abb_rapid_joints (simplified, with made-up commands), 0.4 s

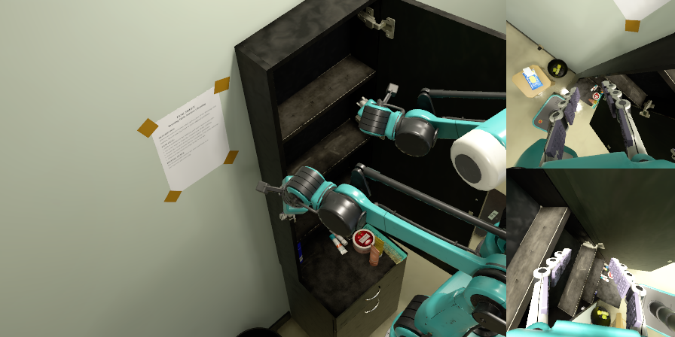R joints -23 -3 108 -44 77 117, 509 -164 895, 46 -54 -71, -88 -16 -45, 76. L joints 10 -17 98 10 63 40, 466 214 890, 47 -7 -88, 69 -60 41, 46. Torso joints 479. Camera -187 649 2102, 53 -29 -80, -63 -77 -13
T_ROB_R: MoveAbsJ [-22.7,-3.4,107.6,-43.6,77.4,117.1], v10, fine, tool0;
T_ROB_R: g_MoveTo 76.0;
T_ROB_L: MoveAbsJ [9.7,-17.1,97.8,9.6,63.2,40.1], v10, fine, tool0;
T_ROB_L: g_MoveTo 46.5;
Set_torso [479.0];

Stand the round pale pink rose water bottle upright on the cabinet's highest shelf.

T_ROB_R: MoveAbsJ [-27.3,15.5,135.4,-54.4,82.5,104.4], v300, fine, tool0;
T_ROB_L: MoveAbsJ [4.7,-11.5,112.1,-4.1,57.8,35.0], v150, fine, tool0;
